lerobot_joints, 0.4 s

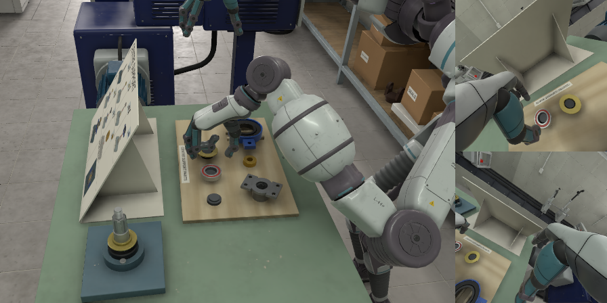R joints 120 41 -69 116 66 -98 68, 693 -85 1198, 0 0 -100, 100 0 0, 119, tips 21 -14 152, 30 130 154, 6 130 155. L joints 72 40 -34 118 36 -99 44, 724 197 996, 1 1 -100, -100 -1 -1, 43, tips 20 -14 150, 21 -102 151, 9 -54 93. Torso joints 435. Base. Camera 842 1037 1658, -15 -78 -61, -99 14 5
{"right_j1.pos": 120.2, "right_j2.pos": 41.3, "right_j3.pos": -69.1, "right_j4.pos": 116.2, "right_j5.pos": 66.1, "right_j6.pos": -98.1, "right_j7.pos": 68.5, "right_grip.pos": 100, "right_thumb_x.pos": 21.3, "right_thumb_y.pos": -13.6, "right_thumb_z.pos": 151.9, "right_index_x.pos": 30.0, "right_index_y.pos": 129.6, "right_index_z.pos": 153.6, "right_middle_x.pos": 5.7, "right_middle_y.pos": 130.3, "right_middle_z.pos": 154.5, "left_j1.pos": 71.9, "left_j2.pos": 39.7, "left_j3.pos": -33.7, "left_j4.pos": 118.5, "left_j5.pos": 36.2, "left_j6.pos": -98.9, "left_j7.pos": 43.5, "left_grip.pos": 36, "left_thumb_x.pos": 20.4, "left_thumb_y.pos": -14.5, "left_thumb_z.pos": 149.6, "left_index_x.pos": 21.3, "left_index_y.pos": -102.1, "left_index_z.pos": 151.1, "left_middle_x.pos": 8.7, "left_middle_y.pos": -54.2, "left_middle_z.pos": 93.0, "t1.pos": 435.1, "forward.pos": 0.0, "left.pos": 0.0, "turn_left.pos": 0.0}

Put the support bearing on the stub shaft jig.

{"right_j1.pos": 120.2, "right_j2.pos": 41.4, "right_j3.pos": -69.1, "right_j4.pos": 116.3, "right_j5.pos": 66.0, "right_j6.pos": -98.0, "right_j7.pos": 68.5, "right_grip.pos": 100, "right_thumb_x.pos": 21.2, "right_thumb_y.pos": -13.5, "right_thumb_z.pos": 151.9, "right_index_x.pos": 30.0, "right_index_y.pos": 129.5, "right_index_z.pos": 153.6, "right_middle_x.pos": 5.7, "right_middle_y.pos": 130.2, "right_middle_z.pos": 154.5, "left_j1.pos": 71.2, "left_j2.pos": 38.9, "left_j3.pos": -34.6, "left_j4.pos": 118.4, "left_j5.pos": 34.7, "left_j6.pos": -98.9, "left_j7.pos": 44.3, "left_grip.pos": 36, "left_thumb_x.pos": 20.6, "left_thumb_y.pos": -14.0, "left_thumb_z.pos": 149.9, "left_index_x.pos": 21.2, "left_index_y.pos": -102.2, "left_index_z.pos": 151.9, "left_middle_x.pos": 8.7, "left_middle_y.pos": -54.2, "left_middle_z.pos": 93.1, "t1.pos": 435.1, "forward.pos": -0.1, "left.pos": 0.0, "turn_left.pos": 0.0}
